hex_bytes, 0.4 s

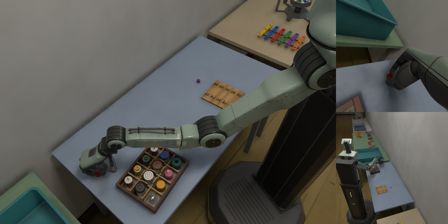R -335 1006 509, 0 100 0, -100 0 -2, 10, tips 20 37 149, 20 78 150, 8 53 89, -13 48 79. Base. Camera 1025, -3 77 64, 100 4 0

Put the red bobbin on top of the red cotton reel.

8117E3796800800800F928028118028087F8804800800800800800800800800800
